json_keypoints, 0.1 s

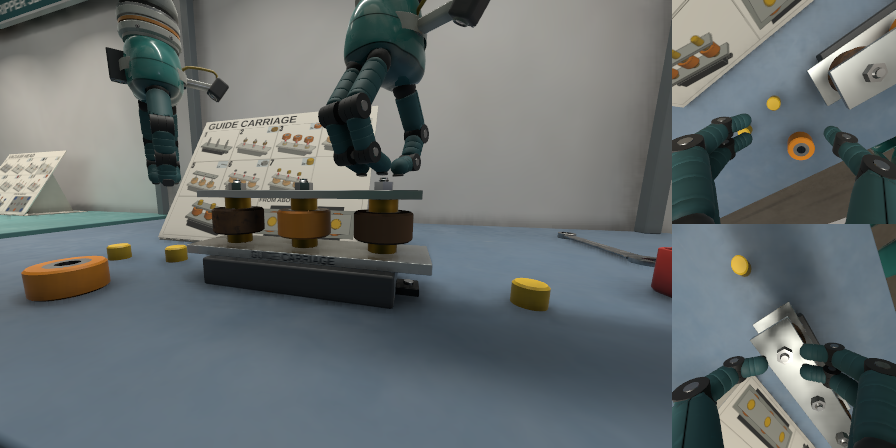R 424 44 115, 0 -1 -100, -87 49 -1, 30, tips 0 -24 129, 12 23 131, -12 23 131. L 427 325 123, 2 2 -100, -61 -79 -3, 79, tips 0 54 146, 12 -43 145, -12 -43 145. Base. Camera 182 25 102, 95 27 -14, 27 -96 0
{"right": {"points": [423.6, 45.7, 234.5, 445.7, 32.0, 114.7, 401.8, 56.7, 114.4], "thumb": [0.0, -24.2, 129.5], "index": [11.5, 23.2, 130.9], "middle": [-11.5, 23.2, 130.9]}, "left": {"points": [424.1, 322.8, 242.5, 396.3, 285.7, 121.1, 457.3, 364.2, 123.9], "thumb": [0.0, 53.6, 146.0], "index": [11.5, -42.9, 144.6], "middle": [-11.5, -42.9, 144.8]}, "base": [0.0, 0.0, 0.000]}

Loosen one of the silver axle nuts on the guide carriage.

{"right": {"points": [423.8, 45.5, 234.5, 445.7, 32.0, 114.7, 402.2, 56.5, 114.4], "thumb": [0.0, -24.6, 129.3], "index": [11.5, 23.1, 131.0], "middle": [-11.5, 23.1, 131.0]}, "left": {"points": [425.2, 278.6, 261.5, 399.1, 249.8, 140.9, 455.5, 308.6, 142.2], "thumb": [0.0, 44.6, 145.0], "index": [11.5, -30.9, 130.6], "middle": [-11.5, -30.9, 130.8]}}
